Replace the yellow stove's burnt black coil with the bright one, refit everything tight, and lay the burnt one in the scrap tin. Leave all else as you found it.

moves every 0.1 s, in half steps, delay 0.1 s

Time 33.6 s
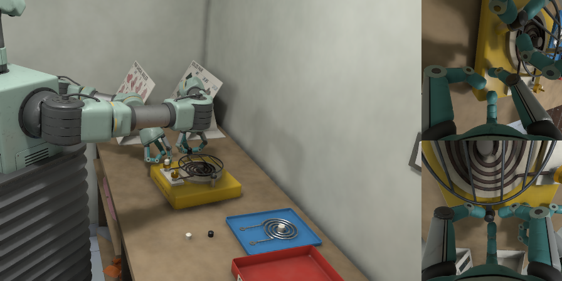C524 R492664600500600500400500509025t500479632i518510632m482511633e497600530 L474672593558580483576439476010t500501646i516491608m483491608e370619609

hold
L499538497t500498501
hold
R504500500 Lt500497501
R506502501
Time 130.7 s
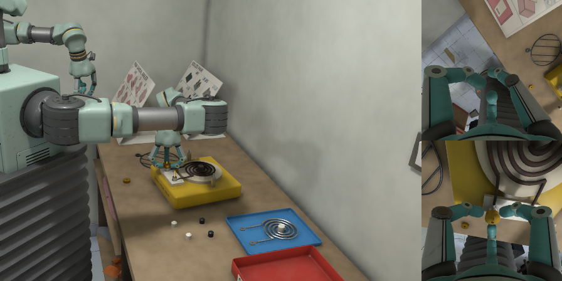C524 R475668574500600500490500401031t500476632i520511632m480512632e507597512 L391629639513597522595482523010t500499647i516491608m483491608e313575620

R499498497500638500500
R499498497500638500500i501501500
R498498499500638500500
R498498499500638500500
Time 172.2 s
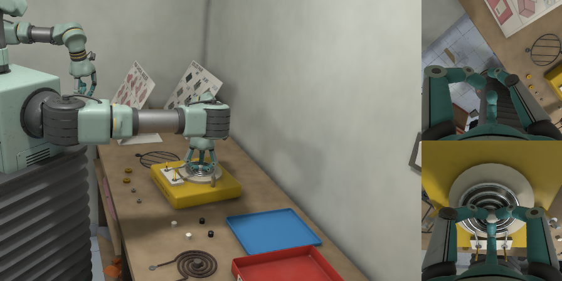C524 R504670578500600500496500400015t500484632i514508632m487507632e508597508 L391628639513597522595482523010t500499647i516491608m483491608e313575620

Rt500506496i492495494m509495494
R498496499t500501500i499500500m501500500
R498494499t500498500i501501500m499501500
Rt500497500i502501500m497501500
R499492497t500496500i503502500m497502500
R498486496t500495500i505503500m495503500
R496470495i504502500
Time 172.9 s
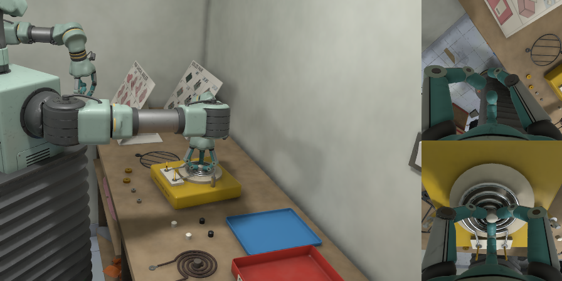C524 R504670578500600500496500400020t500481632i516509632m484509632e508597508 L391629639513597522595482523010t500499647i516491608m483491608e313575620

R489456491
R462454474
R434462455
R409472438e512482465 Le506502501
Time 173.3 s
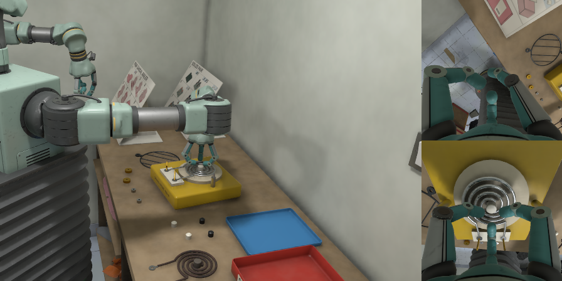C524 R500663576500600501496501400029t500478632i520511632m480511633e510593505 L391629639513597522595482523010t500499647i516491608m483491608e313575620

R402476431
R396478428
R396482428
R395490429
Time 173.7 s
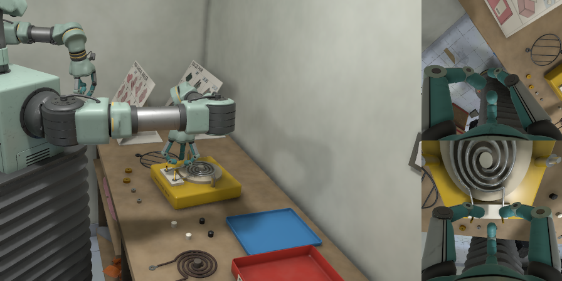C524 R482659563501600501496501400029t500478632i520511632m480511633e511590499 L391628639513597522595482523010t500499647i516491608m483491608e313575620

R395504429
R402528434
R413554440
R433582452
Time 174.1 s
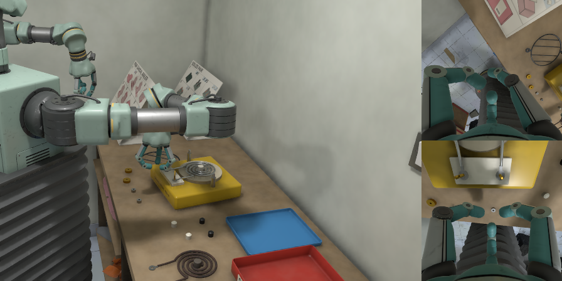C524 R464661551501600501496501400029t500478632i520511632m480511633e511595500 L391628639513597522595482523010t500499647i516491608m483491608e313575620

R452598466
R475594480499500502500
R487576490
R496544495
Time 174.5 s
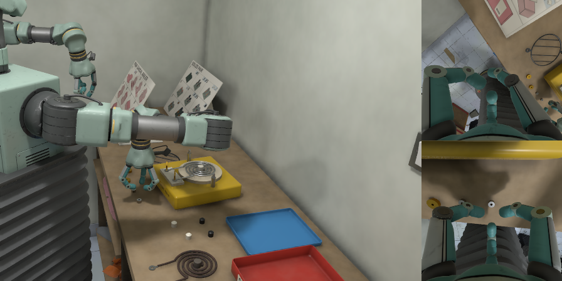C524 R456676546500600500496500400029t500478632i520511632m480511633e510604502 L391629639513597522595482523010t500499647i516491608m483491608e313575620

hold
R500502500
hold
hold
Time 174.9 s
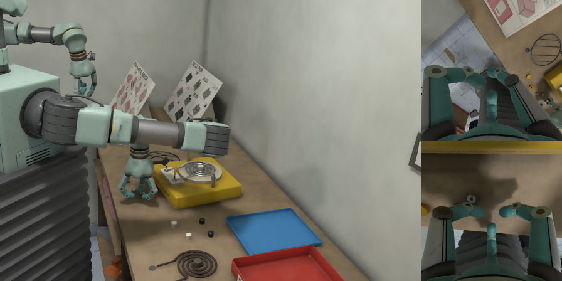C524 R456682545500600500496500400029t500478632i520511632m480511633e509608502 L391628639513597522595482523010t500499647i516491608m483491608e313575620

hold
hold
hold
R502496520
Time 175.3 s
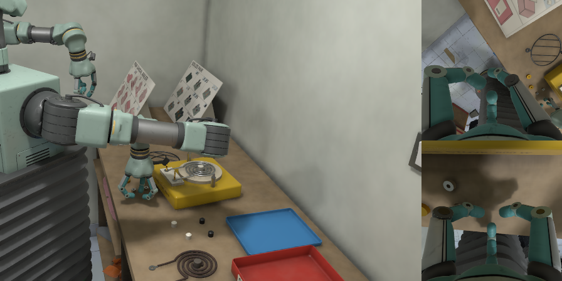C524 R456682546500600500496500400029t500478632i520511632m480511633e509608502 L391629639513597522595482523010t500499647i516491608m483491608e313575620

R505496545500498500500
R507496577500496500500
R509498590500494500500
R509498585
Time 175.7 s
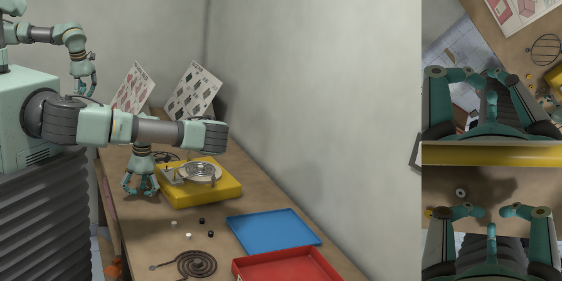C524 R457682555500600500497500400029t500478632i520511632m480511633e507608510 L391628639513597522595482523010t500499647i516491608m483491608e313575620

R507498565
R503496534501498498500
R500496512
hold
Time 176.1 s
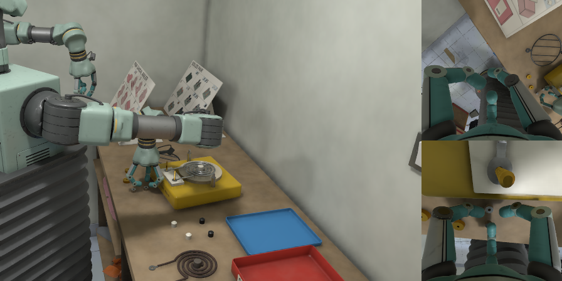C524 R458682566500600500499500400029t500478632i520511632m480511633e504607515 L391629639513597522595482523010t500499647i516491608m483491608e313575620

hold
hold
R502512501t500502501i498499501m502499500
R501526503t500503499i496498498m504498498
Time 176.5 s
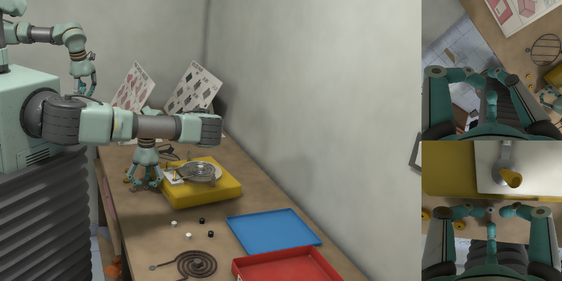C524 R458682566500600500500500400029t500478632i520511632m480511633e504607515 L391628639513597522595482523010t500499647i516491608m483491608e313575620

R500532500t500502500i498499500m502499500
R499526497t500504498i495497497m505497497
R501516498t500500501i501500501m500500501
Rt500499501
